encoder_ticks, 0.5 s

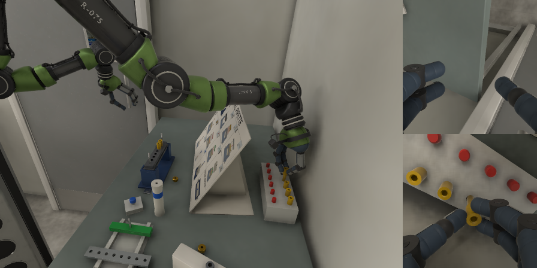R joints 17 34 53 -38 -80 -92, 637 -456 106, 6 3 -100, 16 99 4, 5, tips 0 -11 145, 12 10 147, -12 12 147. L joints -7 -22 129 -18 -108 -40, 386 198 166, 50 -19 -85, -56 67 -48, 50, tips 0 34 146, 12 -33 147, -12 -33 147. Torso joints 792. Base. Camera 74 -750 533, 53 70 -47, 80 -60 2
2243,2430,2649,1618,1141,1006,5,0,-11,145,12,10,147,-12,12,147,1970,1801,3521,1846,822,1592,50,0,34,146,12,-33,147,-12,-33,147,792,0,0,2048

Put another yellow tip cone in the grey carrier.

2193,2381,3006,1617,919,847,0,0,-7,144,12,6,145,-12,8,145,1970,1801,3521,1847,822,1592,50,0,35,146,12,-33,147,-12,-33,147,792,0,0,2048
